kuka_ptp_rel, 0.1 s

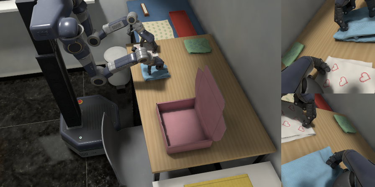R joints -9 21 15 97 17 -87 -35, 513 -155 883, 1 0 -100, 85 53 1, 70, tips 15 6 125, 23 92 126, 6 90 125, -10 40 65, -21 39 59. L joints -23 21 13 95 11 -81 -24, 510 57 876, 2 0 -100, -82 57 -2, 72, tips 14 -4 124, 24 -90 125, 7 -91 125, -10 -40 66, -21 -39 60. Torso joints 602. Base. Camera 257 -1222 1996, 10 62 -78, 99 -17 -1

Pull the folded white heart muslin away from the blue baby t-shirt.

R: PTP_REL {A1 0.35, A2 -1.32, A3 0.30, A4 1.52, A5 0.58, A6 -0.43, A7 -0.43}
R: GRIP(59.1)
R: SET_thumb({thumb_x 0.6, thumb_y -1.9, thumb_z -0.5})
R: SET_ring({ring_x 0.0, ring_y 0.0, ring_z -1.6})
L: PTP_REL {A1 -0.28, A2 -1.22, A3 -0.19, A4 1.72, A5 0.43, A6 -0.55, A7 -0.04}
L: GRIP(72.8)
